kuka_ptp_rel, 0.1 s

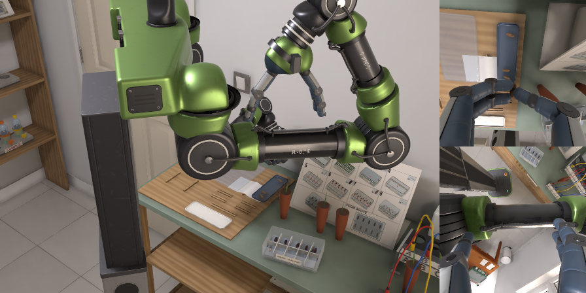R joints 4 80 131 3 109 -2, 244 -236 1645, 0 0 -100, 100 0 0, 126, tips 0 -75 146, 12 74 147, -12 74 147. L joints 42 12 85 41 -98 91, 470 475 1008, 1 1 -100, 62 -79 0, 1, tips 0 9 129, 12 -8 131, -12 -9 130. Torso joints 842. Base. Camera -67 -1083 2128, 17 83 -54, 98 -21 0

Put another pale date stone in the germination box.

L: PTP_REL {A1 -1.30, A2 -0.98, A3 5.27, A4 0.36, A5 -1.92, A6 4.67}
L: GRIP(0.0)
